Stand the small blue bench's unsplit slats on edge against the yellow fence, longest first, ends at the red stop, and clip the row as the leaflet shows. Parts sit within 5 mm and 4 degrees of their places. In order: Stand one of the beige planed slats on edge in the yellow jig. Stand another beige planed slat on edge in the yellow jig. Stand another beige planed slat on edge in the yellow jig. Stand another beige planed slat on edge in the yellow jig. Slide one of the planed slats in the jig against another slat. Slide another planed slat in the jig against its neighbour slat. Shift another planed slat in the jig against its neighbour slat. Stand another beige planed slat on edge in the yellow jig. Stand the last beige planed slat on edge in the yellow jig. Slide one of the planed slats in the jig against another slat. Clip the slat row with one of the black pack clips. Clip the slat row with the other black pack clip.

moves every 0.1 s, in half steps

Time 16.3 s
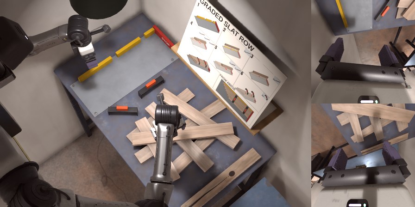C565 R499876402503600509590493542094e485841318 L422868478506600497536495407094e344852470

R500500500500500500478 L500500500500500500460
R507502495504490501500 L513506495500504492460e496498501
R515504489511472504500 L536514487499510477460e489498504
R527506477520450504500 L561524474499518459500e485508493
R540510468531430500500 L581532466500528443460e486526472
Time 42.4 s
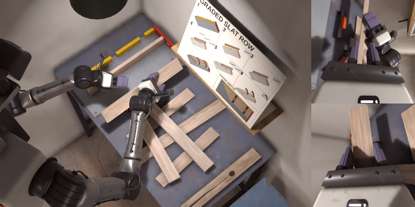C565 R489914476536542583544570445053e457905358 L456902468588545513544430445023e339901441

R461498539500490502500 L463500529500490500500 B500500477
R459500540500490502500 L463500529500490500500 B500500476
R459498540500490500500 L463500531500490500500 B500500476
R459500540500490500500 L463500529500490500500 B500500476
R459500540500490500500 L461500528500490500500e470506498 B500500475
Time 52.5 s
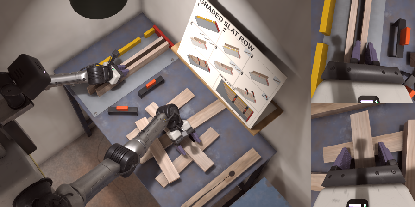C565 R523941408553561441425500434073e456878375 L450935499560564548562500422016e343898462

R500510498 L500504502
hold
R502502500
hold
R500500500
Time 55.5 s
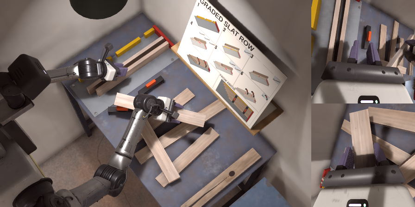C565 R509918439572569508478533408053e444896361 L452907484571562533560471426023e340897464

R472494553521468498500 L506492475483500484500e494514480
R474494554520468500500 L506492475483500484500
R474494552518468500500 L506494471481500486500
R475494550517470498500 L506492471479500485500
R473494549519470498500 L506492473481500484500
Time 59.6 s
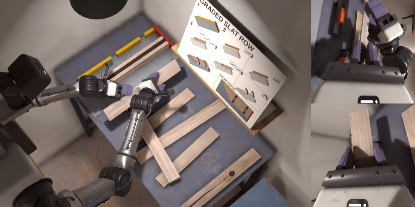C565 R489914477535543583545571445053e449894360 L460910462588545513544429444016e340907447

R494498507 L495500505
R494500507 L495498505e498500500
R497500505 L494498507e496500501
R502494498 L494498509e495498505
R508486490 L494498511500500500500e492496507
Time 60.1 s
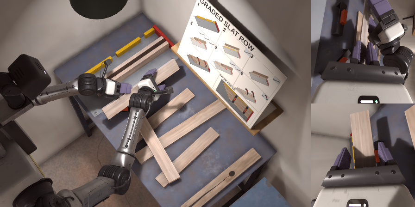C565 R488913478535543583544571445073e449894361 L458910464588545513544430444016e338907448

R512482480500498498500 L496500509502500502500e496496507
R512480474499494496500 L500502508505500503500e501496506
R507486467498486491500 L501502513509500506500e504496509
R502496462497478487500 L500502518512500511500e508494512
R497506458496472483500 L499504522517500514500
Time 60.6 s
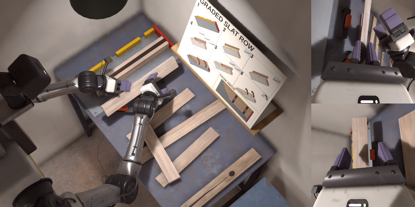C565 R490910470529543586554567448073e457895351 L458911468585550515548436440016e339905450

R491508457496468481500 L501506525519500514500
R489510457494468480500 L502504529521500515500
R491510457494468480500 L500504529521500515500
R492510459496468483500 L500504527519500514500
R492510459496468483500 L501504525517500514500
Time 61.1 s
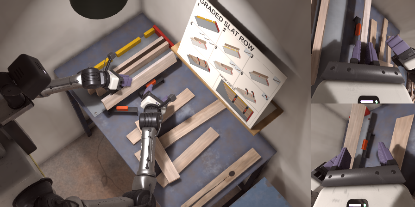C565 R487912460513543589576554463073e473888336 L458912474578557525555454431016e342902455

R491510457496468481500 L501504525519500514500
R491510457496468481500 L500504527519500516500
R489512455494468480500 L500504529519500516500e516492512
R491512457494468480500e563412483 L501506533521500515500
R489512457496468483500e564394498 L500512537521500515500
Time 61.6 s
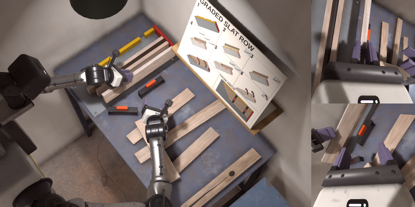C565 R485915448495546589592537486073e489872327 L458914482569563535561476424016e346900459

R493514458496468483500e558384515 L501514541521500517500
R493518456494470480500 L501518543517500514500
R496520454494470480500e533392536 L502518539516500512500
R492524451494468480500e522406540 L500514529512500509500
R494524454494466480500e512432529 L500508518507500506500
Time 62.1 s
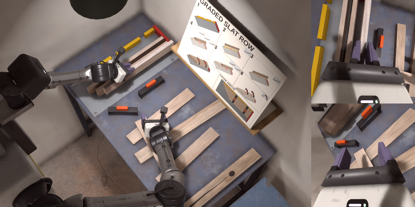C565 R482920435478553582597518514073e500845333 L458919493560565547562498422016e350896463

R492524453494466480500e506456518 L500504508
R492524453494468480500e505464515
R491524457494470482500e502474509
R492520461496472483500
R494516472497478487500
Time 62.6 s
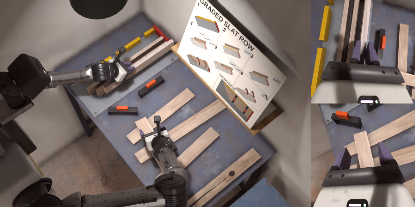C565 R480926422466561571591503541073e501837335 L458919494560565547562500422016e350896463

R496512481496486491500
R498504491
R500500498500498500500
hold
hold
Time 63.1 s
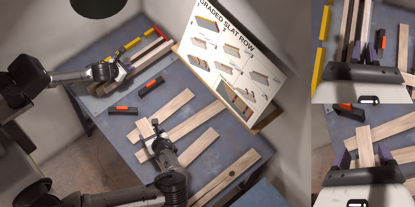C565 R480928420463564568588500547073e501835336 L458919494560565547562500422016e350896463

R500506502 L500514502502498498500
R499514506 L502530502
R493526513 L500542500502500498500
R492534519500498498500 L500544500
R489540520e488540520 L500544500
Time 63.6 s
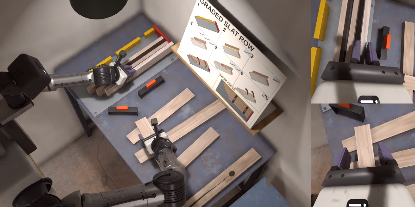C565 R479933422463564568588500548073e499840339 L459927494560564549563500422016e350898460

R492538517e487540514 L502538500
R494534511498500500500e488532510 L500530502
R496526507e490524510 L495518503
R499518506e494516509 L495510503
R499510504e497508505 L498504502
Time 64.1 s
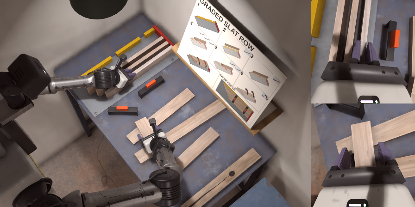C565 R477941425463564567588500548073e496848343 L458935495560564548563500422016e350899459

Re498504502
hold
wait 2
R500500500500500500470 L498502500500500500510
L498502498500500500507
L497502497
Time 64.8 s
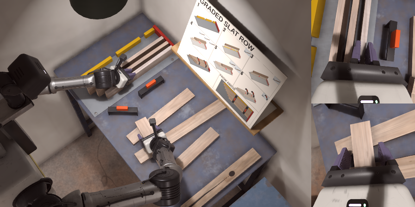C565 R477942426463564567588500548073e496849343 L458935495560564548563500422016e350899459

hold
L497500497
L497500497
L498496500
R500498500 L500492500
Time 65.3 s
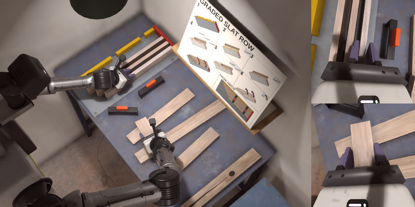C565 R477942426463564567588500548053e496849343 L457935494560564548563500422023e349899459

R500490500 L500484500
R500480500 L500478500
R502464500500502500500 L500472498500500498500
R503450505502504502500 L501466496498500498500e495500503
R505450515501510506500 L500462492497500497500
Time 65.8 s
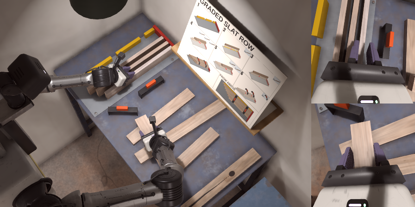C565 R477934426464564568588500547053e498843341 L457928494560564548563499422023e348899460

R506456528501518513500 L499456487495500497500
R506462538502524517500 L497450485495500495500
R507464542504530519500 L498446481493500494500
R509466543504532519500 L498448479491500494500
R510468541504532519500 L500454482491500494500
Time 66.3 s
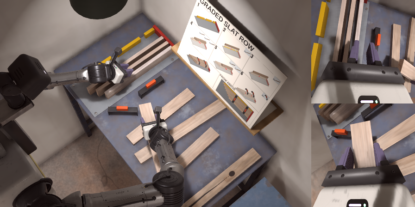C565 R479925435470558576595512528053e498844339 L457916490563563545563493422023e347897462

R509468543504530519500 L500462482491500492500e498502498
R509470543504530519500 L500470480490500492500e497506493
R509478543504532519500 L499480477484500488500e492508490
R509484543504532519500 L499486477483500486500
R510490541504530519500 L499490477483500484500
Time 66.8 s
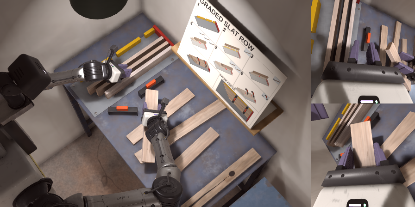C565 R482917448486550585595531497053e496855336 L456907483569562537561476425023e345898461

R510494539504530517500 L499492477483500486500
R510494539504530517500e461576502 L498494479483500486500
R511496541504532519500e455574509 L498492479483500486500
R511496543504532519500e451568518 L499494477481500486500
R511496543504532519500e450564524 L499492477481500484500
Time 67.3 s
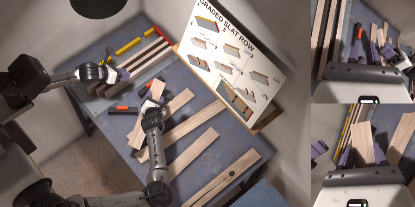C565 R485916459502546589583548473053e485873339 L456905477577558527557456431023e342901458

R509494543504532519500e447556529 L499492475481500484500
R510494541504532519500e445550535 L499492477481500486500
R511494541504532519500 L500492480483500486500
R509496543504532519500 L500494480483500486500
R507494542504532519500 L498492481485500486500
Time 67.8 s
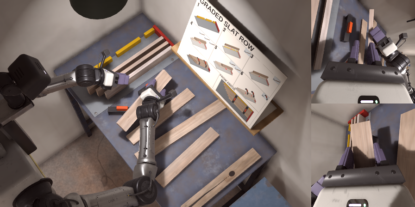C565 R488914470520545587562563453053e471885349 L456903471585550517549437440023e339904453

R508494539502530519500 L497494485488500489500
R506496530503522515500 L499496487491500492500
R504498519502514509500 L502498492495500495500
R500498508 L501500496
R499498504500502500500
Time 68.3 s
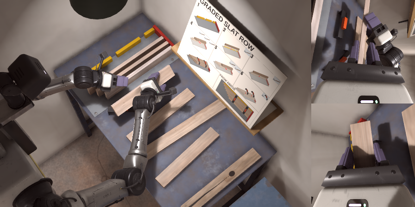C565 R489914476530546584545570445053e462888357 L455902468588545514545430445023e337905451

hold
hold
R500498500 L508508493498500500511
L514518485
L522528474498502500500e518512473
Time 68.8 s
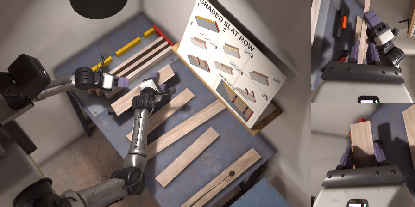C565 R489914477531546583545570445053e462888357 L457904467588545513545429446023e338906450

L525534471498502502500
L519526478
L511516488
L503508495
hold
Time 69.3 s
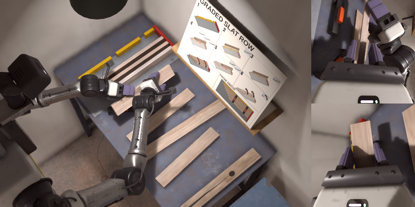C565 R489914477531546584545570445053e462888357 L461910462588546512545429446034e342908445

hold
hold
L500500500500500500473
hold
hold
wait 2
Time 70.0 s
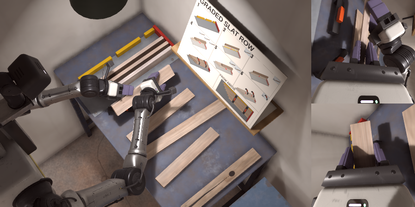C565 R489914477531546584545570445053e462888357 L461910462588546512545429446017e341908445

hold
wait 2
R500500502500502500520 L500500502
R497500503 L499500504
R495500505 L497498505
R495500505 L497498505
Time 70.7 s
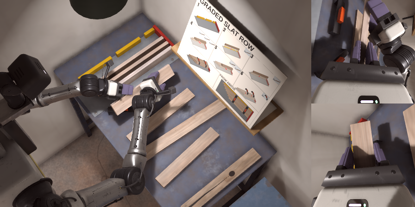C565 R489914477531546583545570445055e462888358 L460910463588546512545429446016e341907446

R495500505500500500500 L496500507
R497500505 L494500507
R500494500 L494498509
R506490493 L494498511
R514484481498500500500 L497500512504500501500
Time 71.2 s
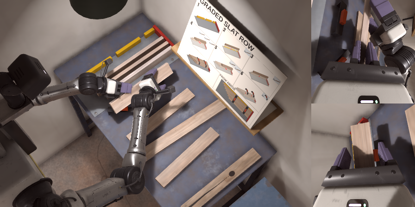C565 R488913477531546584545570445073e462887358 L459910465588546512545429446016e339907447

R519482469495502497500 L503502513509500506500
R519492451490502490500 L508504518514500511500
R516506436483502484500 L511506525519500514500
R514516425478504481500e516516444 L512506529523500517500e527490516
R513522423476504480500e512516445 L513506534524500520500e532490515
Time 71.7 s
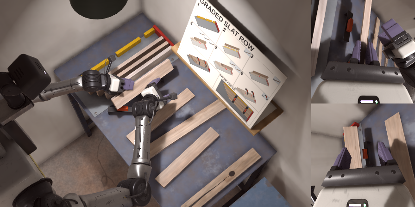C565 R492911465536551578550560438073e467889346 L460911470583552518551441438016e344904451

R511526422474504480500 L516504532524500520500
R513526423474504478500 L516506532524500520500
R512528425474504478500 L513506534526500520500
R513532423474504478500 L513506536526500520500
R511540421474504478500 L516508540526500520500
